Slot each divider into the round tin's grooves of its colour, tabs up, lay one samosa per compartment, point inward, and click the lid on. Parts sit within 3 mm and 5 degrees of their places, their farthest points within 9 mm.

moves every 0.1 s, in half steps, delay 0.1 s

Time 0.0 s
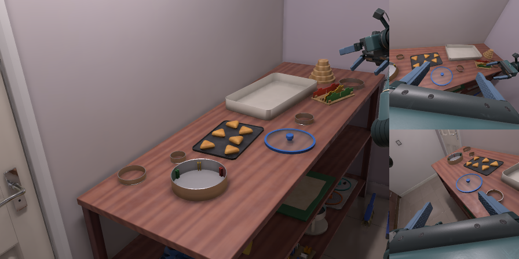C526 R668648667424545452451509586110e774661703 L631603593460542582590501543110e628634503

hold
B501500496
B505501486
B510502473
B514503459
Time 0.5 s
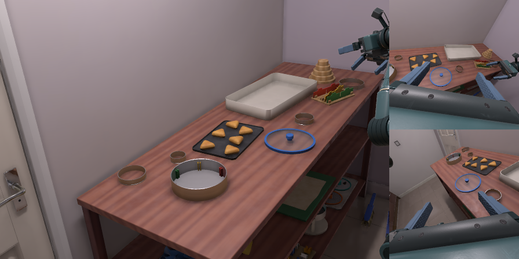C526 R670648669423545454453509588110e776661703 L630603597462542583591501541110e626634505

B518503447
B522503437
B525503430
B526504424
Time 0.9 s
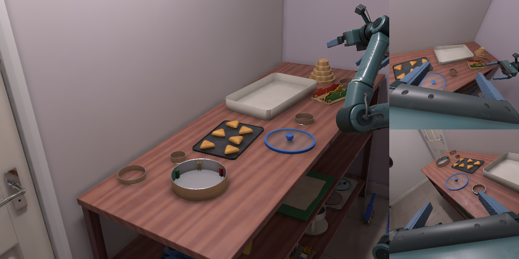C526 R679648683417545467468509594110e787661700 L628603618476542588597501526110e610634526

B527504422
B527504423
B526503427
B523503432
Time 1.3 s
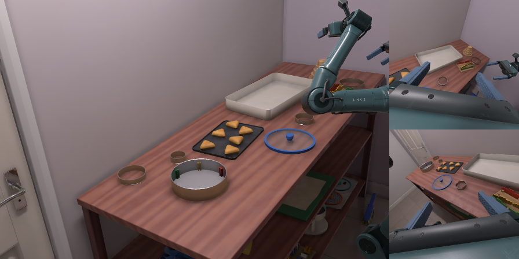C526 R694648701412545487490509599110e804661693 L630603649497542591600501503110e593634562

B520503441
B517503451
B513502464
B508501477
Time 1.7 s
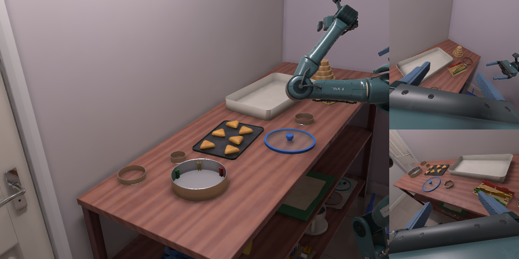C526 R708648711411545501506509599110e816661684 L636603670512542590599501487110e585634593

B503500490
hold
hold
hold
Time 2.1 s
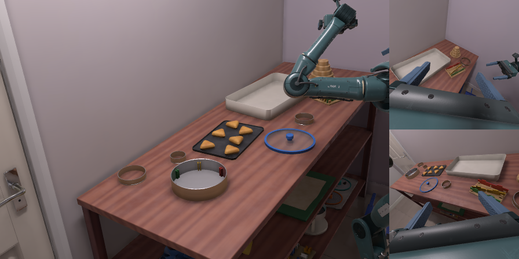C526 R711648712411545504509509599110e819661682 L638603673514542590599501484110e584634601

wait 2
L500500502
L504506510496504501500
L512514522492512501500
L520524537488522500500e506502523
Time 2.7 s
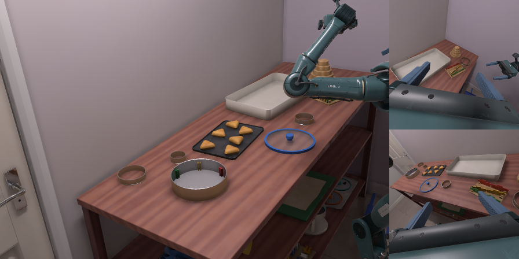C526 R711648712411545504509509599110e818661682 L638603674515543589599501483110e584634601

L529534552484530499500e507502529
L537544565480536499500e511502543
L547558577480542499500e515504552
Re500500500 L553570587479546497500e518508560
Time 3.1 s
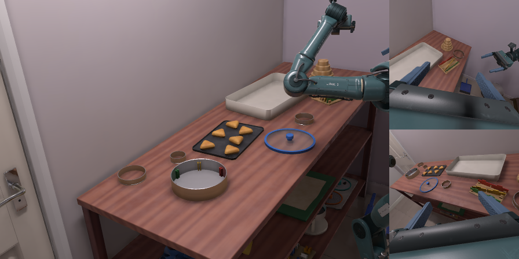C526 R711648712411545504509509599110e818661682 L644610684532553579593498464110e585635608

Re500496500 L555582592481546493500e522510563
L558596596485544492500e527514567
L559612600487542492500e532512570
L557624600491536493500e535510567
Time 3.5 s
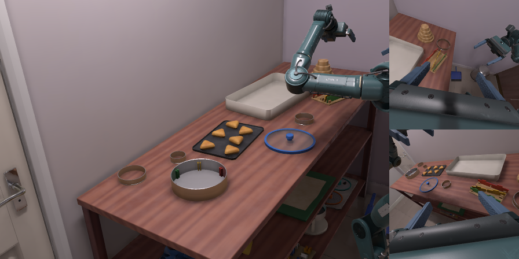C526 R711648712411545504509509599110e819660681 L656627703557561555576487436110e590637622

L550632595495528495500e539512565
L541638591500522498500e542514562
L530642582503516504500e543516556
L518638572506512509500e545514553
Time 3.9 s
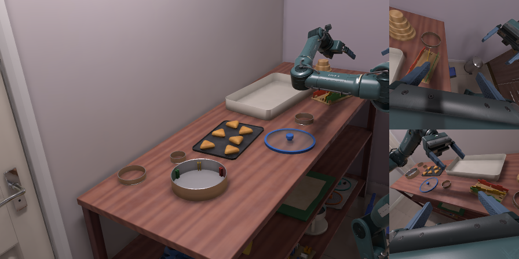C526 R711648712411545504509509599110e818661682 L666654723570561538559481421110e599639636

L506632562508508513500e542512546
L496614551510506515500e536508535
L491598542511504516500e533506531
L487578534511502516500e529506528
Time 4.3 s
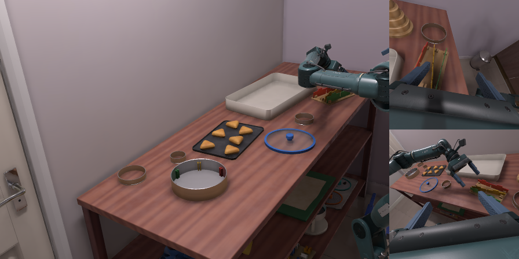C526 R711648712411545504509509599110e819660682 L669681736568564536554489416110e607642646

L486558527508502513500e524504520
L488538516506502509500e514504510
L495516509e507502503
Le502496500
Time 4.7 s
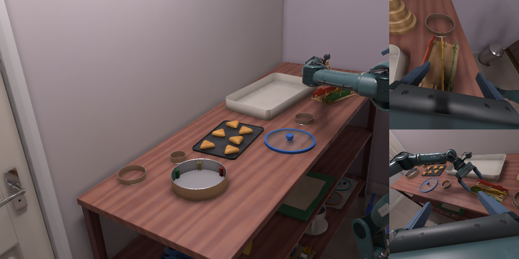C526 R711648712411545504509509599110e819660681 L666694742563568538552499415110e613643650

L500498500
hold
hold
hold
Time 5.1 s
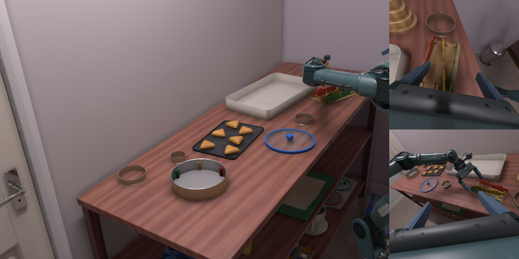C526 R711648712411545504509509599110e819660681 L666695743562568538553500415110e613643650

L495504495500498500460
L490506489500498500460
L488508488500498500460
L490508489500496500460
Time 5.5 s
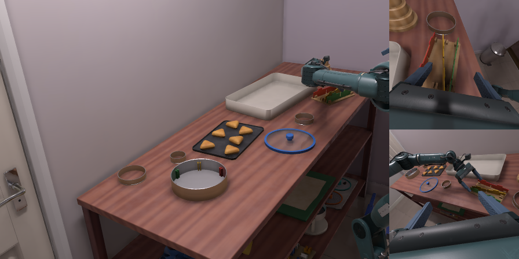C526 R711648712411545504509509599110e819660682 L665695741562568539554500416096e611643649

L495506493500498500460
L498500498500500500460
L500498500500500500460
L502500500500500500464
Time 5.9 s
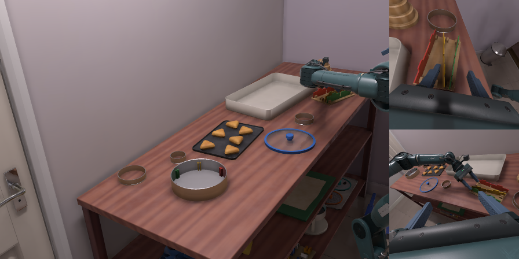C526 R711648712411545504509509599110e819660681 L664696740562568540555500416060e610643647

L500500500
hold
hold
hold
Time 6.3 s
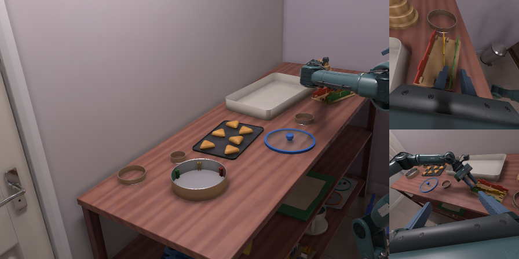C526 R711648712411545504509509599110e819660681 L664696740562568540555500416028e610643647

L507502505497500505486
L514506510494500511500
L523508515490500516500
L525510516487500518500
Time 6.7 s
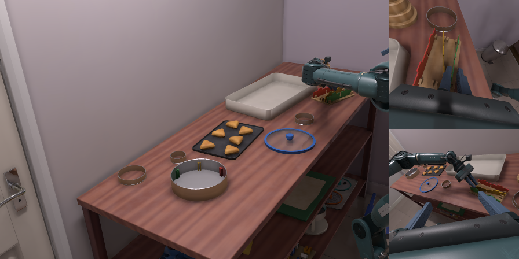C526 R711648712411545504509509599110e819660681 L666697741558572538554500416014e612642649

L523508515489500518500
L516506510492500513500
L507504505
hold
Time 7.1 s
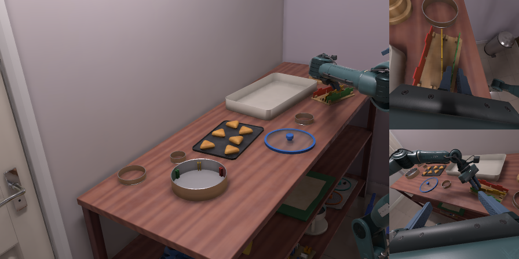C526 R711648712411545504509509599110e819660682 L670699744550581532554500416014e621638656

hold
hold
L500514500
L500526500
L500532500
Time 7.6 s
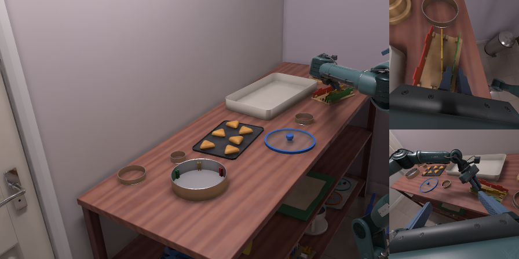C526 R711648712411545504509509599110e819660682 L670700744550581532554500416014e621639656

L500528500
L500520500
hold
hold
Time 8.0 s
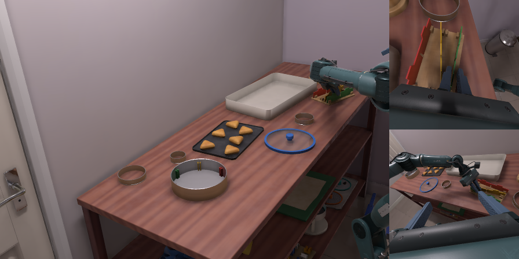C526 R711648712411545504509509599110e819660681 L670706744550581532554500416014e622642656

L500498500500500500495
hold
L500500500500500500497
hold
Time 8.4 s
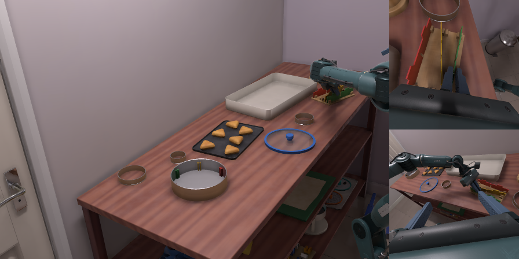C526 R711648712411545504509509599110e819660681 L670705744550581532554500416008e622642656

L498500500500500500497
hold
hold
L500484500500500502504
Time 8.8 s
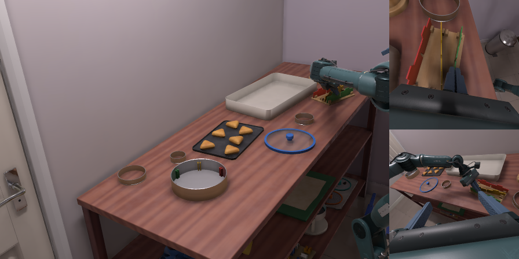C526 R711648712411545504509509599110e819660681 L670705744550581532554500416002e622642656

L500464500
L500436498500500500500
L493424493500498500500
L471434470500490500500
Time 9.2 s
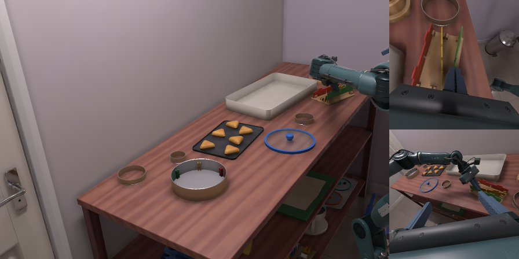C526 R711648712411545504509509599110e819660681 L670699744549581532554500416002e621638656

L444458444500480500500
L425480425500476498500
L422492419500474498500e421458415
L422500419500474498500e431460410
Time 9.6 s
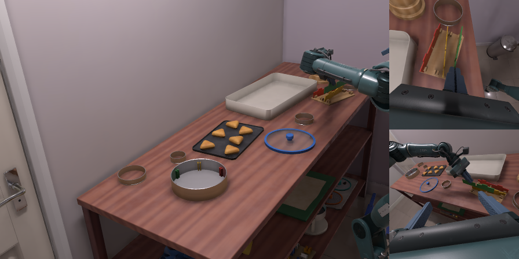C526 R711648712411545504509509599110e819660681 L659689734545581538564501423002e607628645

L420502418500474500500
L420502418498474500500
L419500416498472500500
L420500418498472500500
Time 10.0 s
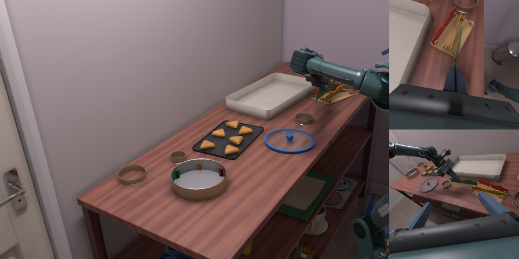C526 R711648712411545504509509599110e819660682 L642689717537581546578500438002e594621625

L420502418500474500500e458520389
L418502418500474500500e463542386
L416502416498472500500e473544383
L418500418498472500500e483544383
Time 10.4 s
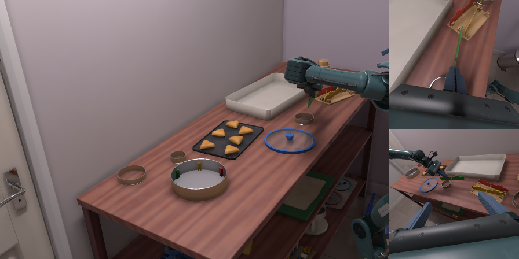C526 R711648712411545504509509599110e819660682 L625689699527580553589500454002e585624602

L418500416498472500500e496546385
L415502414500472500500e506546386
L418502416500472500500
L418500416498472500500
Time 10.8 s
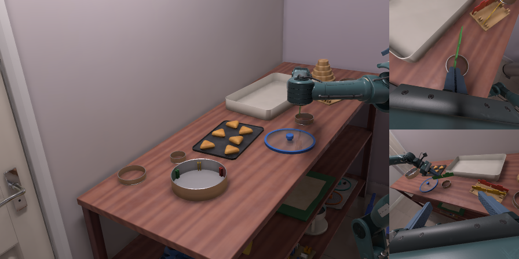C526 R711648712411545504509509599110e819661682 L608689682516581557596500473002e584634578

L418502416498474500500
L417502414500474500500
L417502414500472500500
L417500414498472500500
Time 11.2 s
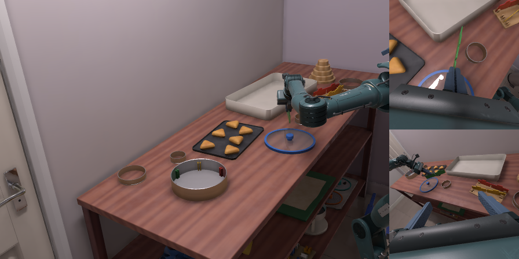C526 R711648712411545504509509599110e819661682 L591689664504581559600500493002e590644557

L417500414498472500500e545536438
L419500416500472500500e546536444
L419502416500472500500e541528455
L417502414500472500500e538522461
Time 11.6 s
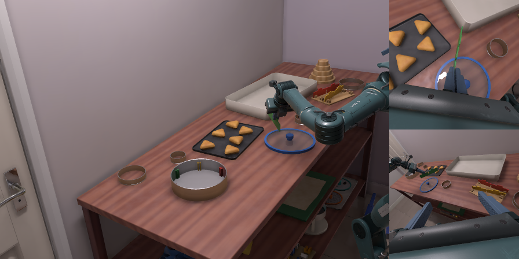C526 R711648712411545504509509599110e819660682 L574688647492581558599500513002e600651543

L419500414500472500500e534520470
L419500414500472500500
L419500414498472500500
L419500414498472500500e519506483
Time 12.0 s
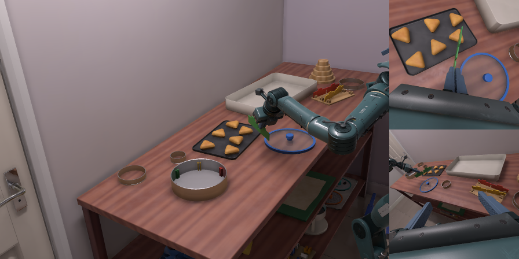C526 R711648712411545504509509599110e819660681 L556688629481581556594499533002e607655536

L419500414500472502500e515510490
L419500414500472502500e511506492
L421500414500474500500e504500497
L419500412500472500500e498496500
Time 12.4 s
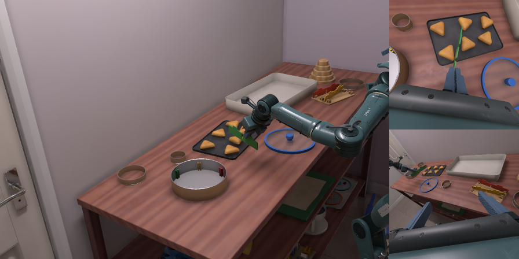C526 R711648712411545504509509599110e819660682 L539689611470581551586500551002e610657533

L419502412500472500500e494494503
L419500412498472500500e487496510
L421500414498472500500e486494512
L421500414500472502500e480490515
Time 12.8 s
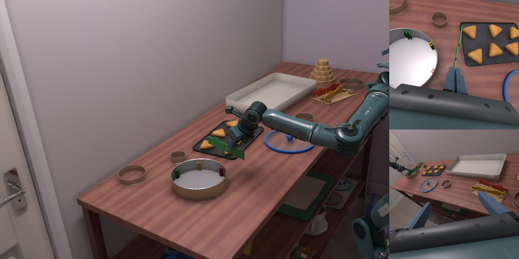C526 R711648712411545504509509599110e819660682 L522689592461581544574499567002e609656534

L421500414500472502500e475486520
L421498415500472500500e468484529
L426502421498474500500e463484536
L446512442498480502500
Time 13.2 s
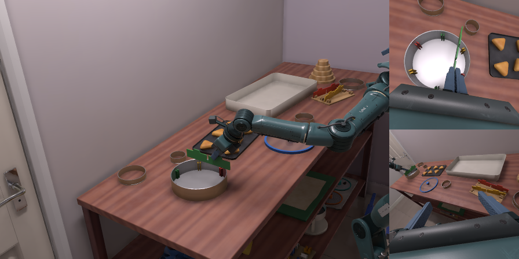C526 R711648712411545504509509599110e819660682 L505689574453581535559499581002e604653538

L466522465498488502500
L486518486
L495506497
hold
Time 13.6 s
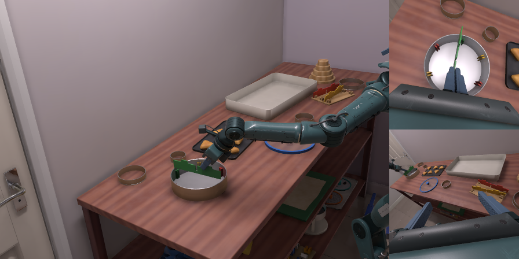C526 R711648712411545504509509599110e819660682 L497692565449581530551500586002e599652543

hold
hold
L507504515500500498500
L510508527
L509512521
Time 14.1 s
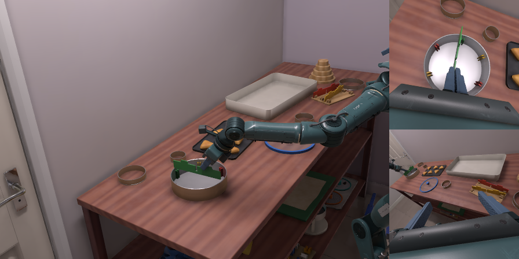C526 R711648712411545504509509599110e819660682 L497692566450581530551500586002e600652543

L506516509
L500520502
L500520502
L500522500
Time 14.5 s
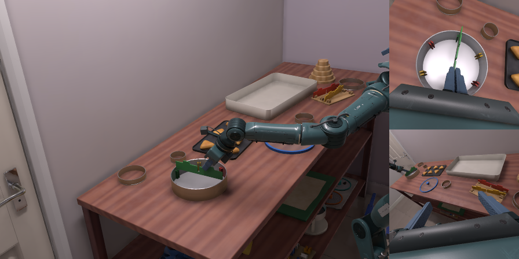C526 R711648712411545504509509599110e819660682 L498696569450581530551500586002e600653542

L500526500
L500532500
L500530500
L500528500
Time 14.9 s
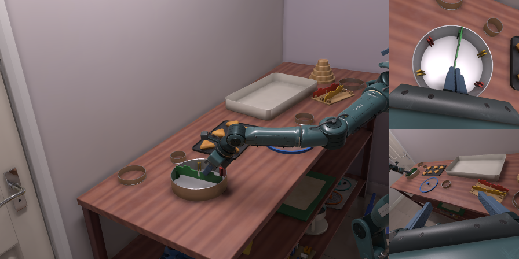C526 R711648712411545504509509599110e819660682 L498701569450581530551500586002e600654543

L500526502
L500516502
hold
hold
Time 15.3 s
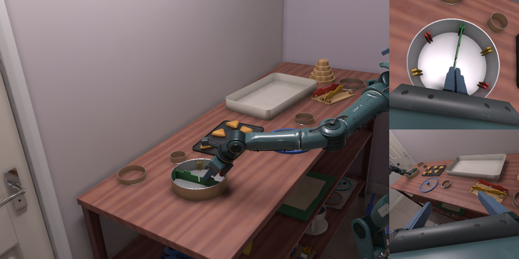C526 R711648712411545504509509599110e819660682 L498706569449581530551500586002e601656543

L500502500500500498518
L502498500
L504488499
L506472499e503496493
L506454497e503494493
L506448497
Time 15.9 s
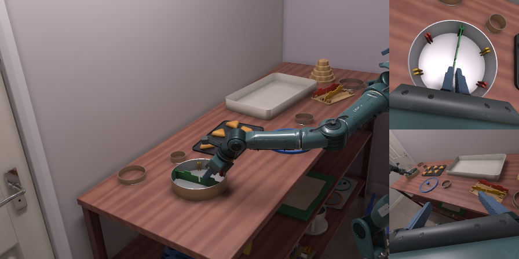C526 R711648712411545504509509599110e819660682 L499703569450581530551500586012e601655542

L502454498
L500468498
L500482500
hold
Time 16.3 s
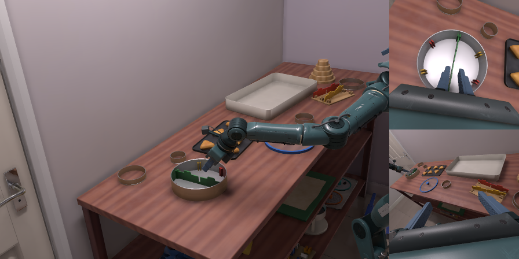C526 R711648712411545504509509599110e819660681 L499694568450581530551500586020e601653541

hold
hold
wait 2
B499503495
B497510487
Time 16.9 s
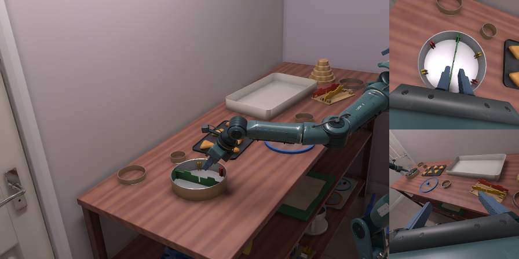C526 R711648712411545504509509599110e819660681 L500693568450581530551500586020e601652541

B495517476
B493524467
B492529460
B491532456
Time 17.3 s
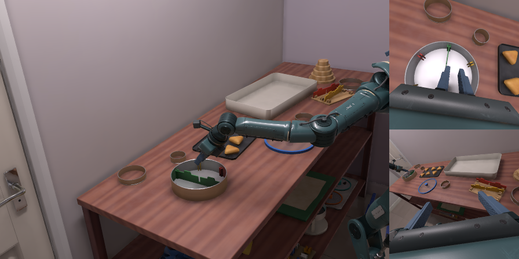C526 R713648708411545511516509598110e818660671 L491693580452581534558500582020e593652544

B491535452
B491535451
B491534452
B491532455
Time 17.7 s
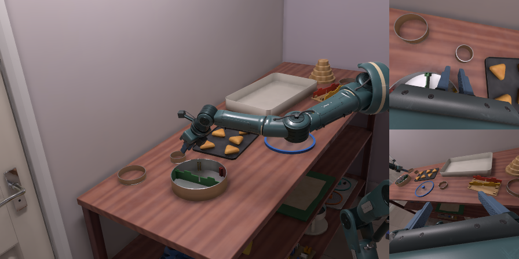C526 R716648699414545523530509595110e815660649 L479693604458581540568500573020e575652554

B492528461
B494523468
B495517476
B497509486
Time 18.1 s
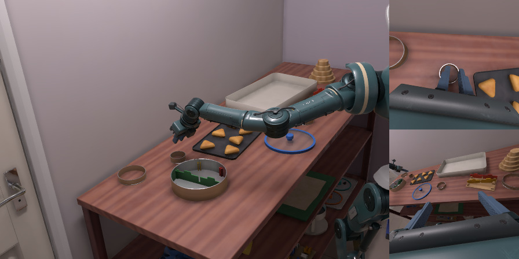C526 R717648693417545532540509591110e810660630 L471693624462581544576500565020e560652564

hold
hold
hold
hold
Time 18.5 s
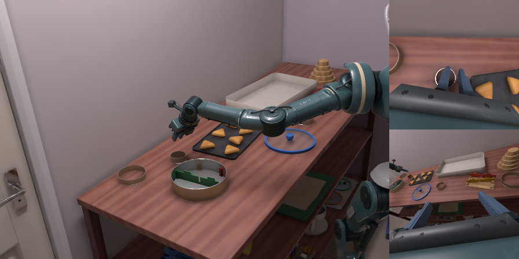C526 R718648692417545533542509590110e809660627 L471693626463581545577500564020e558652567

hold
hold
L520500513500504500508
L541498528502510500500
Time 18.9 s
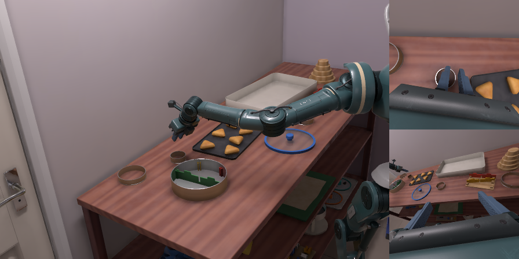C526 R718648692417545533541509591110e809660627 L471693627463581545577500564020e558652567

L566498544502516500500
L584498557502518500500e516514471
L596498566504522499500e516516473
L598498567504522499500e513512480
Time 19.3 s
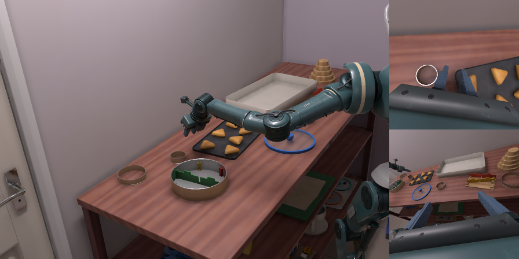C526 R718648692417545533541509591110e809660627 L486693637468581550584499555028e560654561

L600498565504522499500e510506484
L600496567504522499500e507506491
L598498565504522499500e502504498
L598498567504524499500e498500502
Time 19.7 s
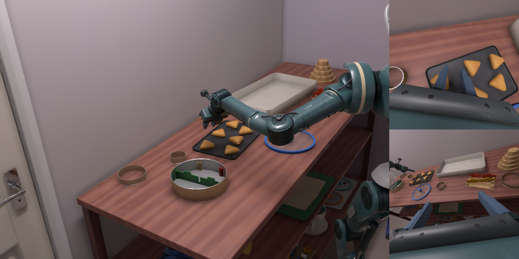C526 R718648692417545533541509591110e809660627 L507692650477579557591498541028e562656558

L598498565502524500500e495498509
L600498565502522500500e491496518
L598498565504522499500e489494520
L598498565504522499500e486490525
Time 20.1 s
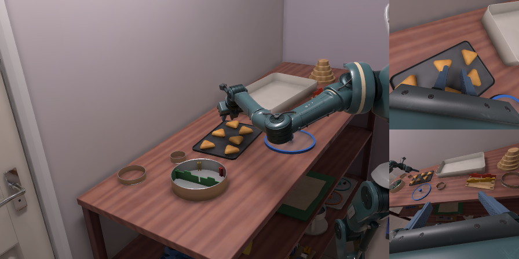C526 R718648692417545533541509591110e809660627 L528692664486578561597497525028e562656559

L598496565504522499500e484490529
L600498565504522499500e482488537
L600496565504522499500e480484542
L599498563504522499500e480480550
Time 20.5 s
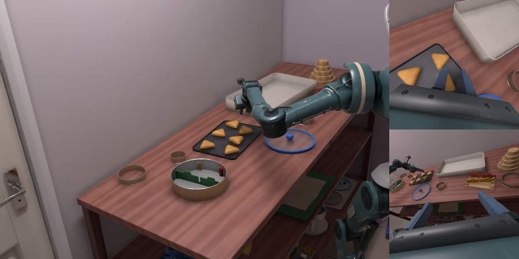C526 R718648692417545533542509591110e809660627 L549692677496576564600497509028e558653566

L599496563504522499500e479474558
L600498565504522499500e479468570
L600498565502524500500e482466576
L597496563502522500500e485460581
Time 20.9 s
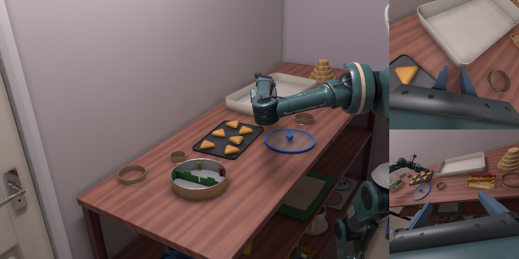C526 R718648692417545533542509591110e809660627 L570691690507575566600496494028e554648578

L599494563504522499500e490452587
L603500562504522499500
L601496563504522499500
L599496563504522499500
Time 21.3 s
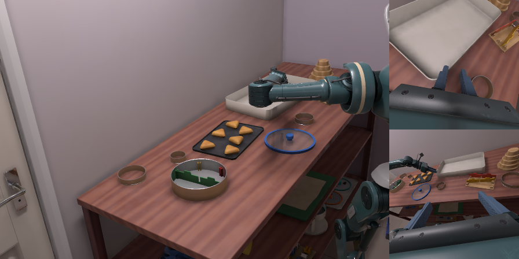C526 R718648692417545534542509590110e809660627 L591691703518573566597497478028e552639597

L599496563504522499500
L601498563504524499500
L599496561504522499500
L599496561504522499500
